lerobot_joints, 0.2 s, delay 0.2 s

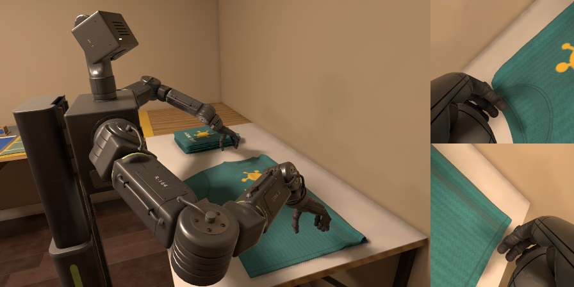R joints 55 70 -66 113 48 -60 50, 520 -306 102, 0 0 -100, 100 -1 0, 53, tips 13 6 104, 18 72 105, 3 72 105, -11 73 102, -23 74 92. L joints 102 67 -122 111 50 -45 64, 529 307 101, 1 -1 -100, -100 -1 -1, 53, tips 13 -6 104, 17 -72 105, 3 -72 105, -11 -73 102, -24 -74 92. Torso joints 732. Base. Camera 109 -819 601, 28 89 -37, 95 -31 -5
{"right_j1.pos": 54.9, "right_j2.pos": 69.7, "right_j3.pos": -65.8, "right_j4.pos": 113.1, "right_j5.pos": 47.9, "right_j6.pos": -59.9, "right_j7.pos": 50.4, "right_grip.pos": 66, "right_thumb_x.pos": 12.7, "right_thumb_y.pos": 6.4, "right_thumb_z.pos": 104.2, "right_index_x.pos": 17.8, "right_index_y.pos": 72.4, "right_index_z.pos": 105.4, "right_middle_x.pos": 3.3, "right_middle_y.pos": 71.7, "right_middle_z.pos": 105.3, "right_ring_x.pos": -10.8, "right_ring_y.pos": 72.5, "right_ring_z.pos": 102.0, "right_little_x.pos": -23.1, "right_little_y.pos": 74.3, "right_little_z.pos": 91.8, "left_j1.pos": 101.9, "left_j2.pos": 67.5, "left_j3.pos": -122.2, "left_j4.pos": 111.3, "left_j5.pos": 50.3, "left_j6.pos": -45.2, "left_j7.pos": 64.3, "left_grip.pos": 66, "left_thumb_x.pos": 12.6, "left_thumb_y.pos": -6.4, "left_thumb_z.pos": 104.0, "left_index_x.pos": 17.2, "left_index_y.pos": -72.0, "left_index_z.pos": 105.1, "left_middle_x.pos": 3.2, "left_middle_y.pos": -72.5, "left_middle_z.pos": 105.0, "left_ring_x.pos": -10.5, "left_ring_y.pos": -72.7, "left_ring_z.pos": 102.0, "left_little_x.pos": -23.6, "left_little_y.pos": -74.2, "left_little_z.pos": 91.9, "t1.pos": 732.2, "forward.pos": 0.0, "left.pos": 0.0, "turn_left.pos": 0.0}

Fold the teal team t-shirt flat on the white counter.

{"right_j1.pos": 50.0, "right_j2.pos": 78.6, "right_j3.pos": -66.0, "right_j4.pos": 125.7, "right_j5.pos": 44.3, "right_j6.pos": -58.8, "right_j7.pos": 57.7, "right_grip.pos": 66, "right_thumb_x.pos": 12.9, "right_thumb_y.pos": 5.8, "right_thumb_z.pos": 104.2, "right_index_x.pos": 17.5, "right_index_y.pos": 73.1, "right_index_z.pos": 105.0, "right_middle_x.pos": 3.4, "right_middle_y.pos": 71.7, "right_middle_z.pos": 105.3, "right_ring_x.pos": -11.2, "right_ring_y.pos": 71.9, "right_ring_z.pos": 102.3, "right_little_x.pos": -23.0, "right_little_y.pos": 74.3, "right_little_z.pos": 91.8, "left_j1.pos": 101.1, "left_j2.pos": 77.0, "left_j3.pos": -122.1, "left_j4.pos": 123.8, "left_j5.pos": 44.0, "left_j6.pos": -49.8, "left_j7.pos": 66.8, "left_grip.pos": 66, "left_thumb_x.pos": 12.7, "left_thumb_y.pos": -5.7, "left_thumb_z.pos": 103.9, "left_index_x.pos": 17.4, "left_index_y.pos": -72.4, "left_index_z.pos": 105.0, "left_middle_x.pos": 3.6, "left_middle_y.pos": -73.1, "left_middle_z.pos": 105.4, "left_ring_x.pos": -10.4, "left_ring_y.pos": -72.9, "left_ring_z.pos": 102.3, "left_little_x.pos": -23.5, "left_little_y.pos": -73.4, "left_little_z.pos": 92.0, "t1.pos": 732.2, "forward.pos": -0.1, "left.pos": 0.2, "turn_left.pos": 0.0}
